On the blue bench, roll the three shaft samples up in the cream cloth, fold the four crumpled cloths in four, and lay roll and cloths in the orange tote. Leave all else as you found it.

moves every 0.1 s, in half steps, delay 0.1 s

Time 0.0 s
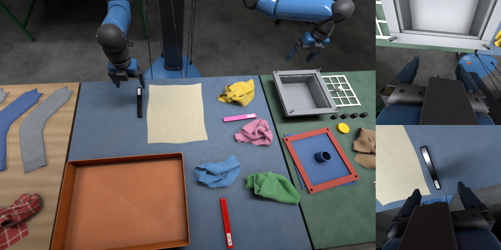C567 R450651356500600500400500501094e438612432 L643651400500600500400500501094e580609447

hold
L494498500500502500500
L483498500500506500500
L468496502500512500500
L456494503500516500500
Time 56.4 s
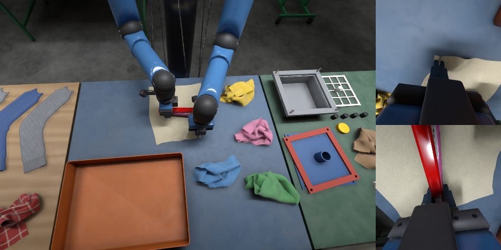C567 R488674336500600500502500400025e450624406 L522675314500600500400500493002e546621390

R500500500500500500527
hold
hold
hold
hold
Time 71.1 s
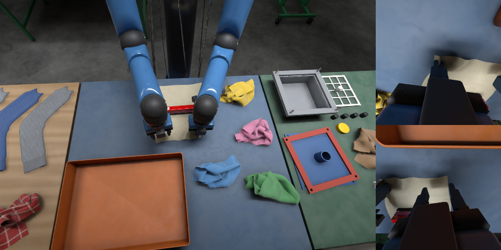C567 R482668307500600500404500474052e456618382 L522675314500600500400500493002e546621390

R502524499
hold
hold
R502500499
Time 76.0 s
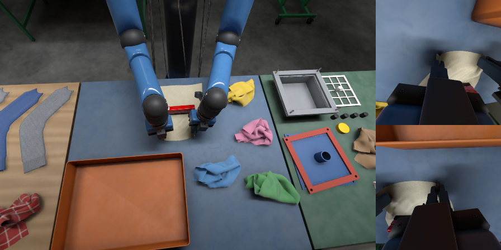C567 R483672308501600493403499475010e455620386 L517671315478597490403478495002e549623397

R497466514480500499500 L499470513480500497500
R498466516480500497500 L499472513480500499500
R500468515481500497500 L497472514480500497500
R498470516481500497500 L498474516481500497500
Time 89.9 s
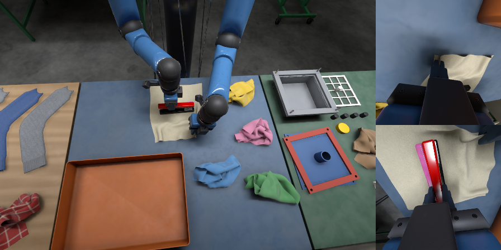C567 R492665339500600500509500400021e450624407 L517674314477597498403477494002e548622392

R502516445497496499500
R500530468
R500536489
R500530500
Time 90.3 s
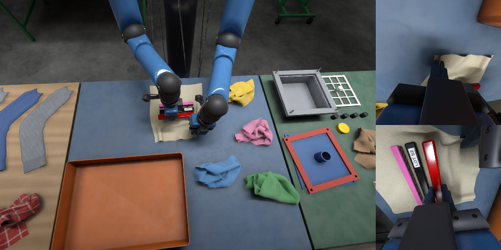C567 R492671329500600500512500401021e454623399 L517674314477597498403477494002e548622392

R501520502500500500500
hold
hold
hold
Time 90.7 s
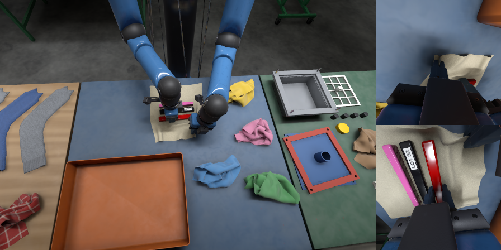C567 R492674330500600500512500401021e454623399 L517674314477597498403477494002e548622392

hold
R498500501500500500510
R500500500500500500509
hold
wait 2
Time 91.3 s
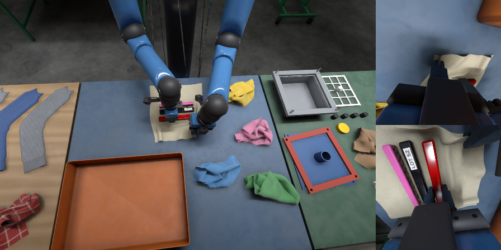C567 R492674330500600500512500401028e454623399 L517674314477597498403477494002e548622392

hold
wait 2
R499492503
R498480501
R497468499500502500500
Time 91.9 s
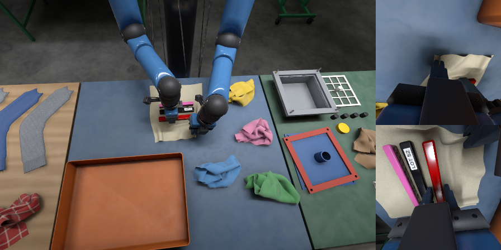C567 R492674330500600500512500401030e454623399 L517674314477597498403477494002e548622392

R497460497500506500503
R492464490500520500500
R487474484500532500506
R486486482500536500500
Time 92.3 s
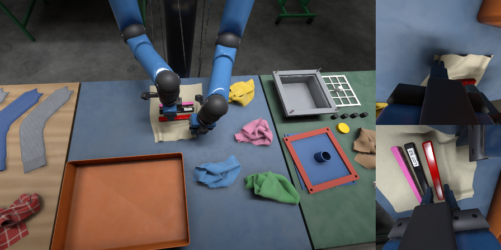C567 R491665328500600500501500400036e454623397 L517674314477597498403477494002e548622392

R486494482500536500500
R486500482500536500500
R486500482500536500505
R486500482500536500500
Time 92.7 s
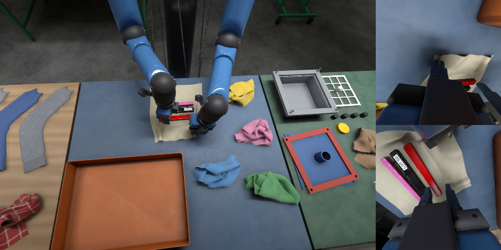C567 R488664325500600500477500403036e454622395 L517674314477597498403477494002e548622392

R486500482500536500500
R486500482500536500500
R486500480500536500505
R486500482500536500500
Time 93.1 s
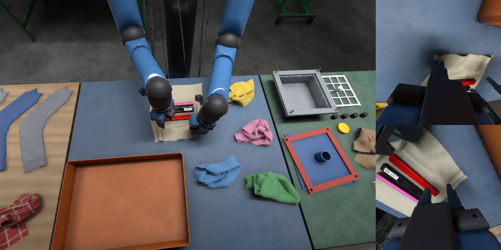C567 R485664321500600500451500413041e454622393 L517674314477597498403477494002e548622392

R486500482500536500500
R488500481500536500500
R490502480500536500503
R493504481500536500500
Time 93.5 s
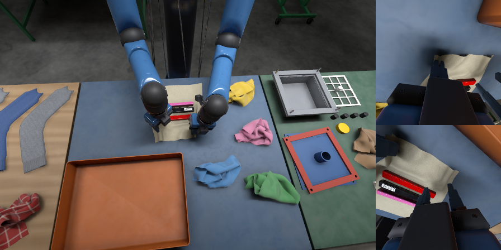C567 R482665316501600500429500430046e454621390 L517674314477597498403477494002e548622392

R496506480500536500500
R500508478500536500500
R502510478500536500500
R506514478500536500500
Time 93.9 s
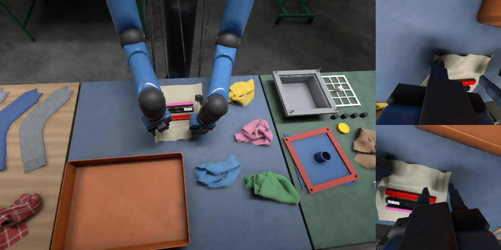C567 R481666312501600500412501452049e455620386 L517674314478597498403477494002e548622392

R508516477498534501500
R508522482500530500500
R506526487500522500500
R503524492
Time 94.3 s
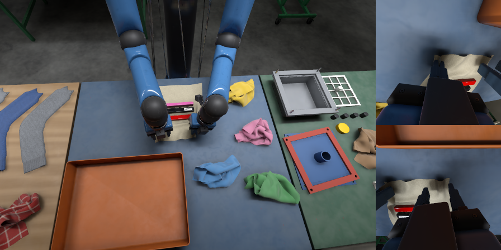C567 R483670307500600500403500476049e456618382 L517674314478597498403477494002e548622392

R501520497500502500500
R500516500
R500512500
R501506502
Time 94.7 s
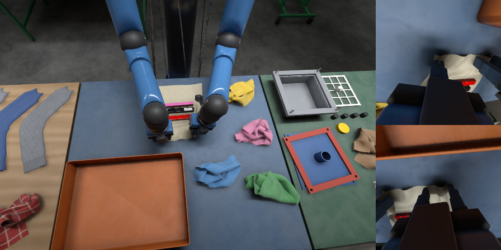C567 R483675306500600500402500480049e457618381 L517674314477597498403477494002e548622392

hold
hold
hold
R500500500500500500493
hold
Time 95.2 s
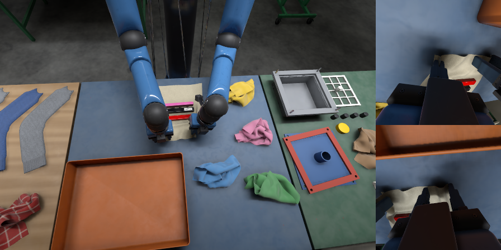C567 R483676306500600500402500480049e457618381 L517674314477597498403477494002e548622392

hold
hold
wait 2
R500500500500500500494
hold
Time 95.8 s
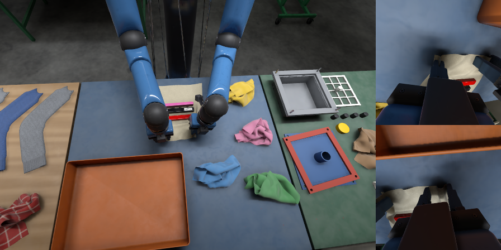C567 R483676306500600500402500480042e457618381 L517674314477597498403477494002e548622392

hold
hold
R500500500500500500494
hold
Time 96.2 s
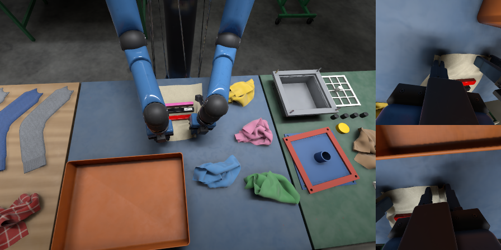C567 R483676306500600500402500480030e457618381 L517674314477597498403477494002e548622392

hold
hold
R498500501500500500494
hold
hold
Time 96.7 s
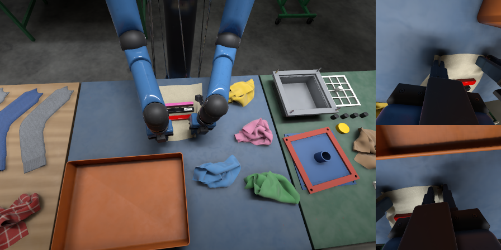C567 R483676306500600500402500480024e457618381 L517674314477597498403477494002e548622392

hold
R500500500500500500494
hold
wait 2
R500500500500500500494
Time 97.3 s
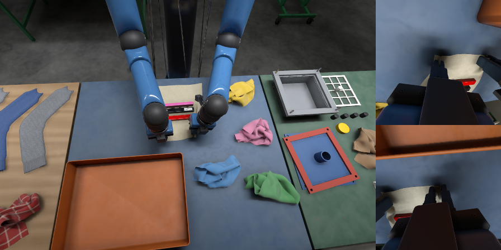C567 R483676306500600500402500480018e457618381 L517674314477597498403477494002e548622392

hold
hold
hold
R500502500498500501494
R500502500498500501494
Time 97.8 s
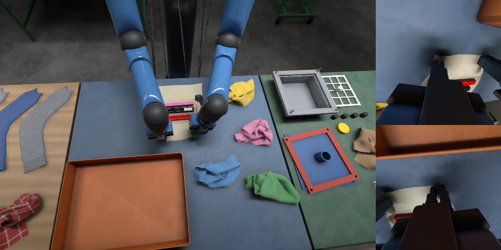C567 R483676306500600500402500480012e457618381 L517674314477597498403477494002e548622392

R500502500500500500495
R500502500500500500495
R500502500500500500495
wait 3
R498498501498500501500 L500496500497500499500
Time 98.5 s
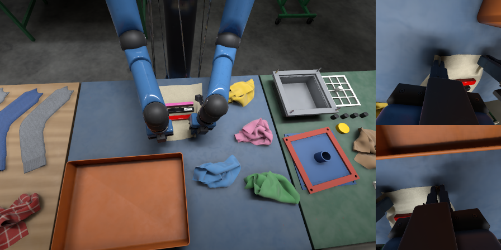C567 R483676306500600500402500480010e457618382 L517674314477597498403477494002e548622392

R499492503496500500500 L501492502496500500500
R500486504491500499500 L500488504491500499500
R500480506488500498500 L499484507487500499500
R500474511484500498500 L497478510480500497500
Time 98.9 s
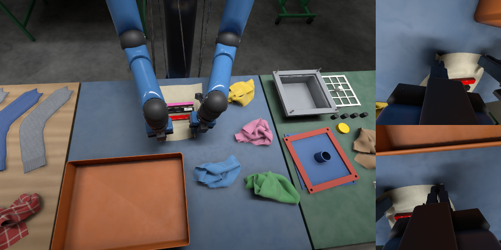C567 R483673307500600495402499480010e456619384 L517672314478597493403478495002e549623395

R498472516480500497500 L499476513477500496500
R496476521480500497500 L500476515475500497500
R497480525480500497500 L498478516476500499500
R498482527480500497500 L497480519476500499500
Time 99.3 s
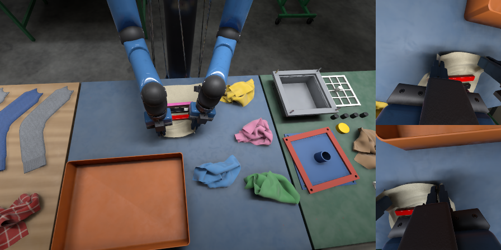C567 R482668310502598481402499481010e453622394 L516667317480595476402479499002e551624405

R497482525478500498500 L497482520475500497500
R498484527478500498500 L496484523477500496500
R497486529478500498500 L496488523477500496500
R497488529477500496500 L497490525476500499500
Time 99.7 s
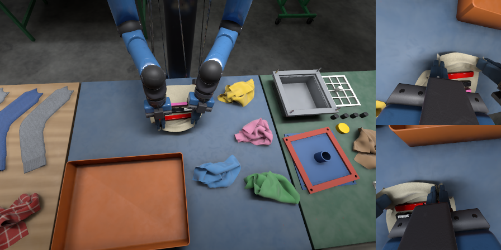C567 R482664316504593465402497481010e448624407 L516663322482590460402482502002e555625417

R497490529477500496500 L498490527476500499500
R497492529477500496500 L498490527475500497500
R497492529477500496500 L495492526477500496500
R495492530475500497500 L496494527478500498500
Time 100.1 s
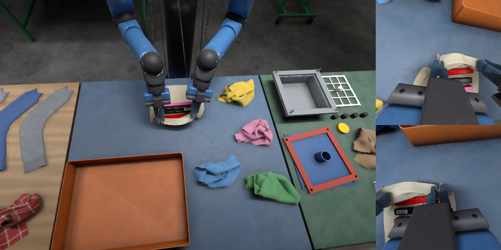C567 R481662323506586449402496482010e442624421 L515661327484581444401484505002e562623429

R496492532475500497500 L496494527478500498500
R497494531478500498500 L496498527480502497500
R497498531480500497500 L496500527482502499500
R496500532480500497500 L499500529482500499500
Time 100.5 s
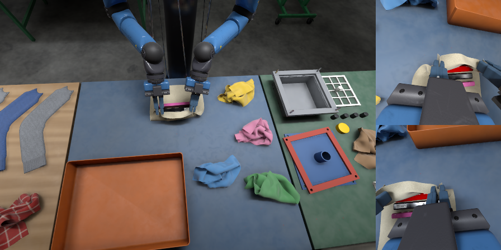C567 R480660330508574433402495483010e431621436 L514660334485571431401487508002e573619437

R496500532480500497500 L499500529480500497500
R496502532480500497500 L497500529482500499500
R496502532480500497500 L495502530484500498500
R497502531481500497500 L497504529486500497500
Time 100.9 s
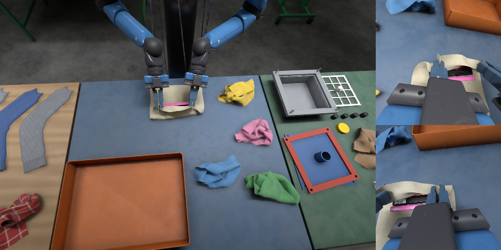C567 R479661337509564424402494484010e423618441 L514660340486562423401489509002e580617438

R497504531484500498500 L498506527487500499500
R496506527488500498500 L496504523489500500500
R497504520491500499500 L497504520491500499500
R500502515494500500500 L499502513
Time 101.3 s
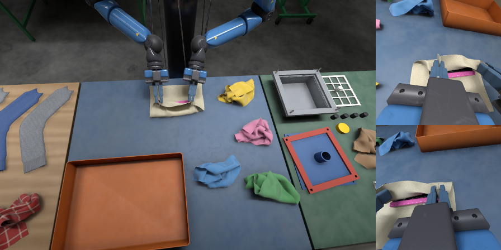C567 R479661343510555417401494484010e413614441 L513661346487554417401491510002e588615434

R498502512496500500500
hold
L500500500
hold
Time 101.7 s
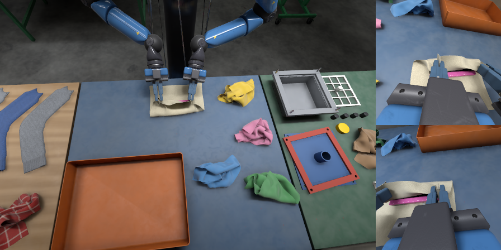C567 R478662345510553416401493485010e409613440 L513662347487553416401492510002e590615432

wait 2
R502498495504500500500 L500500496502500499500
R501498487509500501500 L501498491507500501500
R502496478516500502500 L501496482516500502500
R503496471520500503500 L505496474520500503500
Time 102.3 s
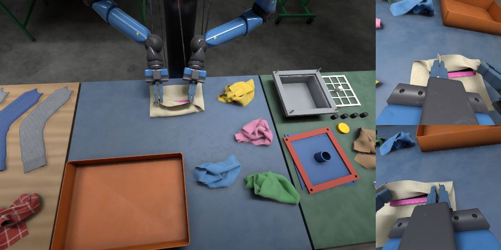C567 R479662343509555417401494485010e412614441 L513662346487555418401491510002e589615434

R505494459527500504500 L506494465527500502500
R505494453534500504500 L505494459531500503500
R506500450536500505500 L504498457534500504500
R507506452536498505500 L504504455535500506500
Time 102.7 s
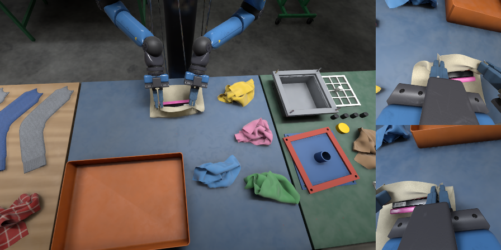C567 R479661335508571430401495484010e426619439 L514661339486570430401488507002e577618438

R506510455536498505500 L503510458536500505500
R504512457536500505500 L503512460536502503500
R507512458536500505500 L505512459534502504500
R506512457536500505500 L505512459534500504500
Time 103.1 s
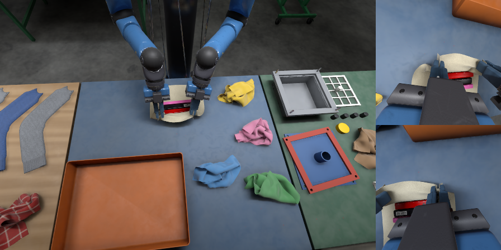C567 R481663325506588452402496482010e441624423 L515662329483585451402483504002e561623429

R506518455534500504500 L505516459536500503500
R506524455534500504500 L505522459536500503500
R506528455534500504500 L503528460534500504500
R506528455532500504500 L504530462534500504500
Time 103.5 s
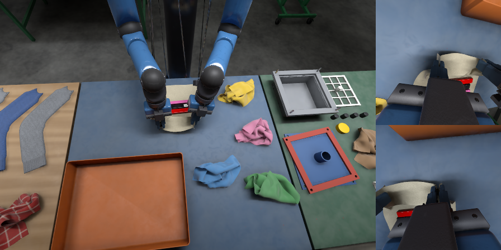C567 R482668314503598480402499480010e452623396 L516667319480595478402479499002e551624405

R502524462525500503500 L506528467527500504500
R502522473518500501500 L505522474520498503500
R502518484512502502500 L502516484513498501500
R503512490507500501500 L501510491507500501500
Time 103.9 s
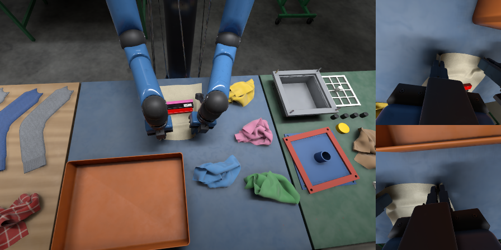C567 R483673307501600497402500480010e456619384 L517673313478597495403477494002e548622393

L500506496
hold
L498500501500500500500
R500500500
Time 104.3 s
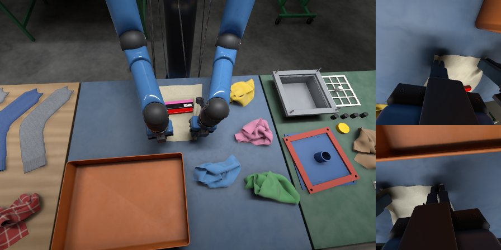C567 R483675306500600500402500480010e457618381 L517674311477597499403477494002e548621390

hold
hold
R500500500500500500530 L500498500500500500534
hold
hold
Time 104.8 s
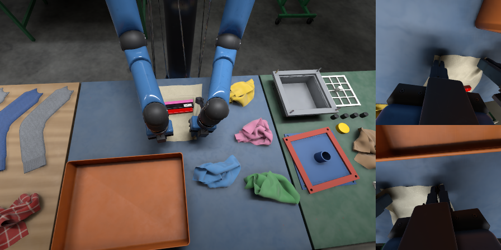C567 R483675306500600500402500480011e457618381 L517674311477597499403477494002e548621390

L501500502
hold
hold
hold
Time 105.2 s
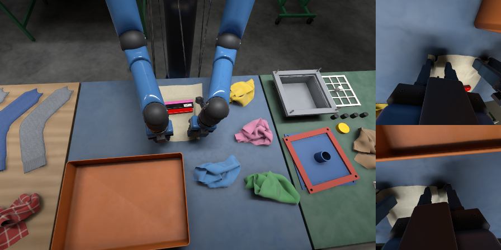C567 R483675306500600500402500480040e457618381 L517674311477597499403477494036e548621390

hold
R500490500
R498478501
R496464501
R495454504500496500505
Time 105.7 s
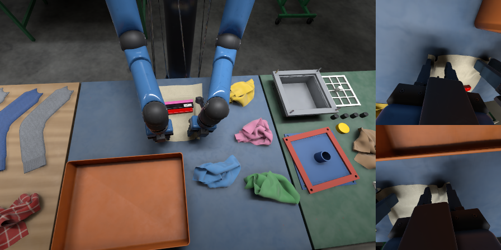C567 R483673306500600500402500480040e457618381 L517674311477597499403477494036e548622390

R495458515500484500500
R496470527500470500510
R498482533500464500500
R500492532500464500506
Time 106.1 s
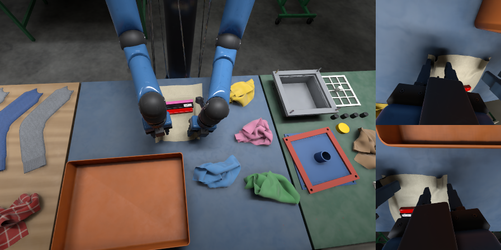C567 R482664309500600500405500469049e456619384 L517674311477597499403477494036e548622390

R500498532501464502500
R500498532501464502505
R500498532500464500500
R500498532500464500505
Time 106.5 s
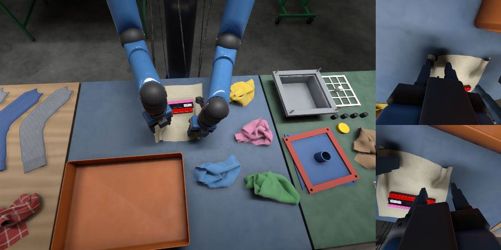C567 R482663316500600500417500444060e455621389 L517674311477597499403477494036e548622390

R500498532502464499500
R502498532502464499504
R504498531500464500500
R506500532500464500503
